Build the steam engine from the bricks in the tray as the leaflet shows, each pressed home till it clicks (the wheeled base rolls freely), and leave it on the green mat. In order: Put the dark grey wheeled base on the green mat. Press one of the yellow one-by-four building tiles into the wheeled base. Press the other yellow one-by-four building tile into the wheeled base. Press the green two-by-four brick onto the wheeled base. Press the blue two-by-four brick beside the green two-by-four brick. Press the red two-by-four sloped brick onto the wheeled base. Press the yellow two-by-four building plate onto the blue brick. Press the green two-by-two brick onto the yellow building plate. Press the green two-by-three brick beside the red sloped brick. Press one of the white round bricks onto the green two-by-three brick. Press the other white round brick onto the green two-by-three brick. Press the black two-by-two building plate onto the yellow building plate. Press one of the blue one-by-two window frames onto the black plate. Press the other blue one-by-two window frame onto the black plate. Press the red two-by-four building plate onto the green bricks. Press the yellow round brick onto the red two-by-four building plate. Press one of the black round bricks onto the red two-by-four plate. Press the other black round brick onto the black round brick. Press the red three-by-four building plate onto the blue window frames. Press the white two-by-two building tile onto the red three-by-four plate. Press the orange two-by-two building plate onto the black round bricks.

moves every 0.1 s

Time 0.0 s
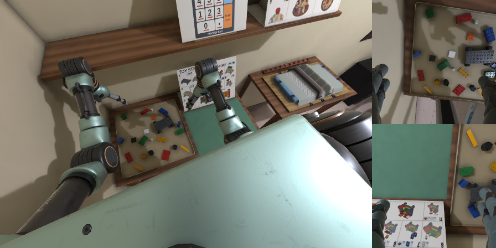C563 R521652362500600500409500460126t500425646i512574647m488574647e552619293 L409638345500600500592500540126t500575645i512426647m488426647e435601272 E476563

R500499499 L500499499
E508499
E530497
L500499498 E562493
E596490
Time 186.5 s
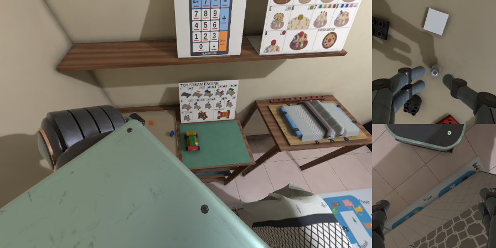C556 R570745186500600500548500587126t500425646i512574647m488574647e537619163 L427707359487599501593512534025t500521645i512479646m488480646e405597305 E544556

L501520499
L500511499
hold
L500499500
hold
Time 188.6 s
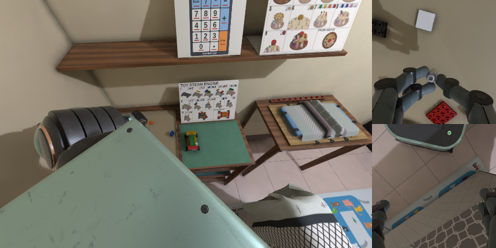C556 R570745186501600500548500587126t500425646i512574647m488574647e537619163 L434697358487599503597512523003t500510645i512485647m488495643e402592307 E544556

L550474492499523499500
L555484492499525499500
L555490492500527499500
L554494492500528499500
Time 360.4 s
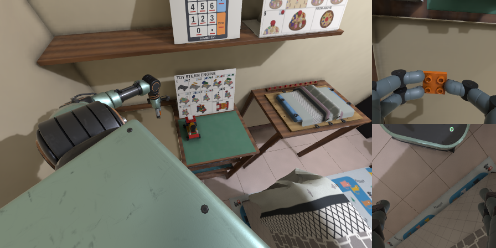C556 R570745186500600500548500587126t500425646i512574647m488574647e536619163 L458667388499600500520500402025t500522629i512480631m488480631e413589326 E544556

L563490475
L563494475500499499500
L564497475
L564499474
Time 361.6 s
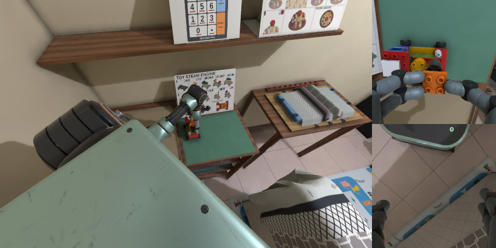C556 R569746186500600500548500587126t500425646i512574647m488574647e536619163 L513664366500600500522500402025t500522629i512480631m488480631e459620310 E544556

hold
hold
hold
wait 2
L499500499
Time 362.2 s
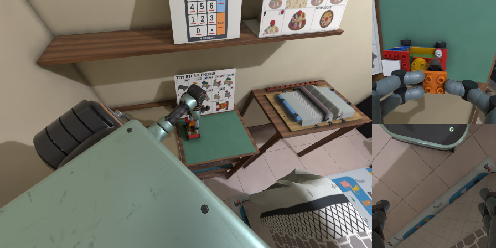C556 R569746186500600500548500587126t500425646i512574647m488574647e536619163 L513664367500600500522500402025t500522629i512480631m488480631e458620310 E544556

hold
hold
L499500500
L499505499501501500500
L499510498502501500500
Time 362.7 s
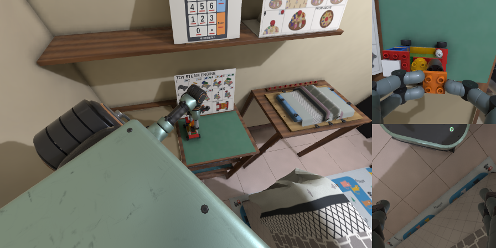C556 R569746186500600500548500587126t500425646i512574647m488574647e536619163 L512665367500600500522500402025t500522629i512480631m488480631e458620310 E544556

L499513498502500500500
L499510499
L500506499
hold
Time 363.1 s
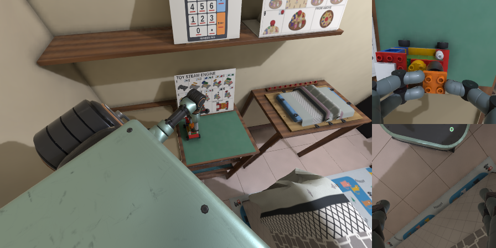C556 R569746186500600500548500587126t500425646i512574647m488574647e536619163 L512670366500600502522502402025t500522629i512480631m488480631e458621308 E544556

hold
hold
L499500499501500500500
L499502499
L499503499
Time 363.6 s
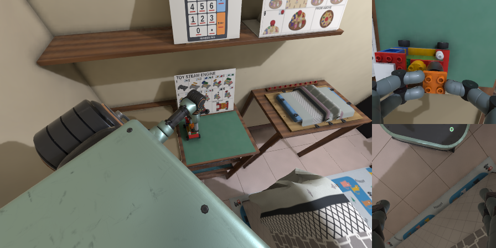C556 R569746186500600500548500587126t500425646i512574647m488574647e536619163 L512670366500600503522503402025t500522629i512480631m488480631e458621307 E544556

L499503500
L499503500
L500503499
L500504499
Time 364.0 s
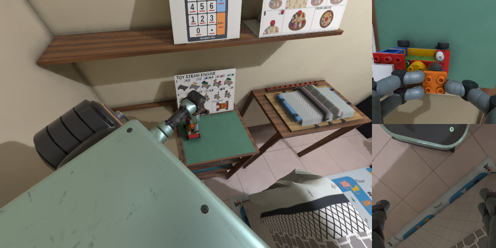C556 R569746186500600500548500587126t500425646i512574647m488574647e536619163 L512671367500600503522503402025t500522629i512480631m488480630e458621307 E544556

L499506499
L499507499
L499508499
L499507500
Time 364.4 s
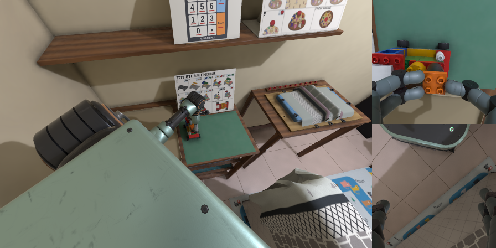C556 R569746186500600500548500587126t500425646i512574647m488574647e536619163 L512673367500600503522503402026t500522629i512480630m488480630e458622307 E544556

L499508500t500493498i500508496
hold
hold
hold
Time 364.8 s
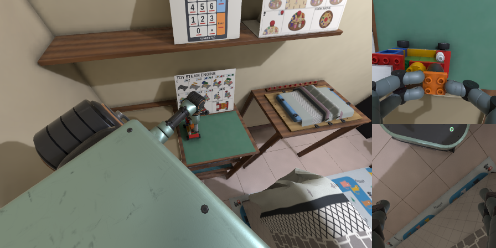C556 R570746186500600500548500587126t500425646i512574647m488574647e536619164 L513673367500600504522503402026t500523628i512480630m488480629e459622308 E544556

L499503499500500500500t500495499i500506498m500505499
L499499500t500498500i500502500m500502500
L499499500t500501500i500499500m500499500
L500499500t500502500i500498500m500498500
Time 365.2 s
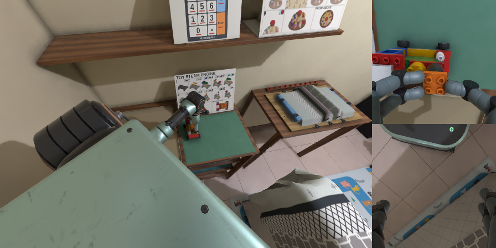C556 R569746186500600500548500587126t500425646i512574647m488574647e536619163 L512672367500600503522503402026t500523629i512480630m488480630e458622307 E544556

Lt500504500i500496500m500496500
Lt500505500i500495500m500495500
Li500494500m500495500
hold
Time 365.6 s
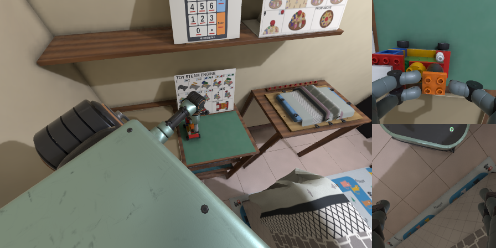C556 R569746186500600500548500587126t500425646i512574647m488574647e536619163 L512672367500600503522503402036t500528629i512475630m488475630e458622307 E544556

L499498500t500501501m500497501
Lt500501501
hold
L499497499
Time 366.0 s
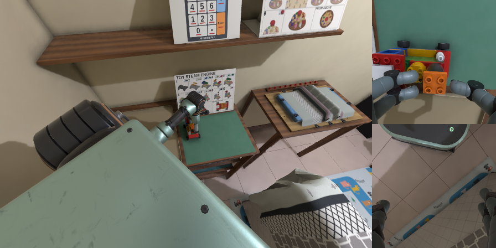C556 R569746186500600500548500587126t500425646i512574647m488574647e536619163 L512672367500600503522503402040t500529629i512472630m488472631e458622307 E544556

L499489498
L498479496
L492468487
L484465474
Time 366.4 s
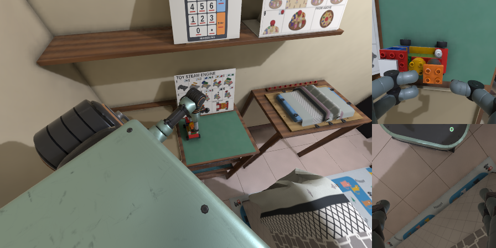C556 R569746186500600500548500587126t500425646i512574647m488574647e536619163 L511665365500600504522504402040t500529629i512472630m488472631e456621307 E544556

L476473460
L472485452
L471494451
L475499456
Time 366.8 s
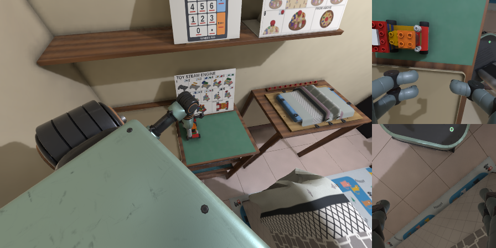C556 R570746186500600500548500587126t500425646i512574647m488574647e536619163 L501657347501600504521504402040t500529629i512472630m488472631e441621299 E544556

L480500465
L486500475
L492500486
hold
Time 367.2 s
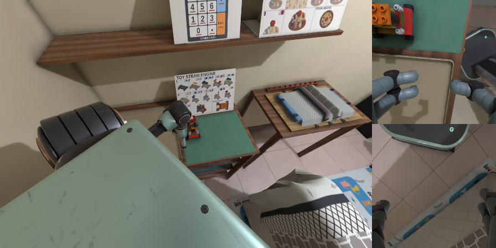C556 R570746186500600500548500587126t500425646i512574647m488574647e536619163 L495657337501600504521504402040t500529629i512472630m488472631e431620292 E544556

hold
hold
hold
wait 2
L500500500
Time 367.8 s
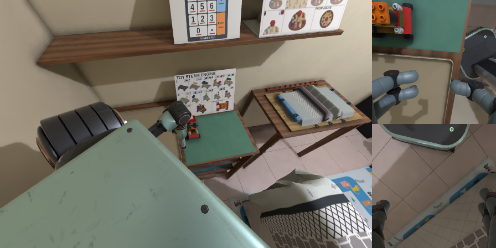C556 R570746186500600500548500587126t500425646i512574647m488574647e536619163 L495657336500600504521503402040t500529629i512472630m488472631e431620292 E544556

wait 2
L500499500
Lt500504500i500496501m500496500
Lt500507506i500488511m500488511
Lt500514514i500480516m500480516
Lt500523515i500476513m500476513
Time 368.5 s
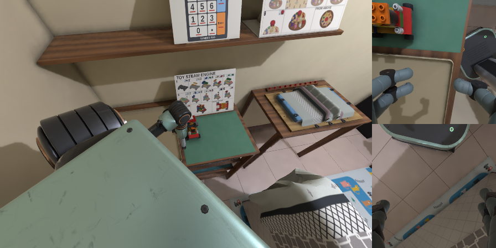C556 R570746186500600500548500587126t500425646i512574647m488574647e536619163 L495657337500600504522503402061t500537637i512460641m488460641e431620292 E544556

Lt500525509i500479506m500480506
Lt500529503i500475501m500475501
Lt500519500i500482500m500482500
Lm500489499
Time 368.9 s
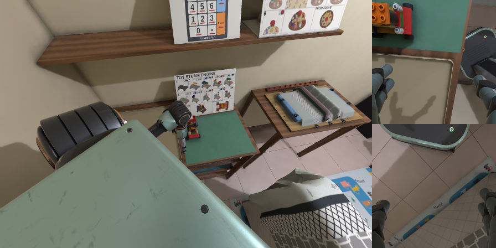C556 R570746186500600500548500587126t500425646i512574647m488574647e536619163 L495657337500600504522503402125t500571646i512429647m488429647e431620292 E544556

Lt500505499i500497500
Lm500499500
Lt500502500
hold
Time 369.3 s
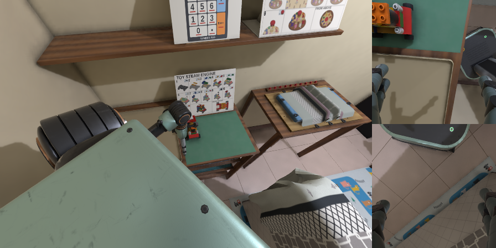C556 R570746186500600500548500587126t500425646i512574647m488574647e536619163 L495657337500600504522503402126t500575645i512426647m488426647e431620292 E544556

hold
hold
hold
hold
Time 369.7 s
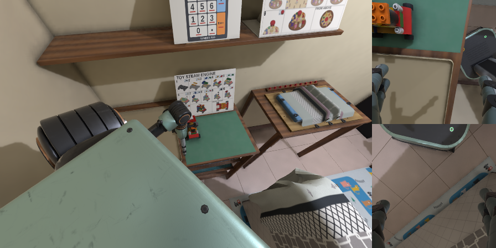C556 R570746186500600500548500587126t500425646i512574647m488574647e536619163 L495657337500600504522503402126t500576646i512426647m488426647e431620292 E544556

hold
hold
hold
hold
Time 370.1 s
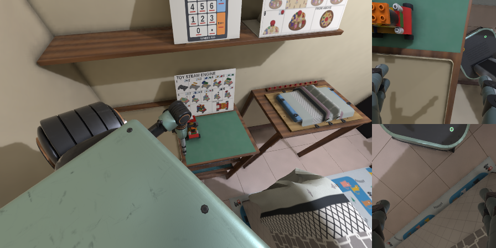C556 R570746186500600500548500587126t500425646i512574647m488574647e536619163 L495657337500600504522503402126t500576646i512426647m488426647e431620292 E544556

done
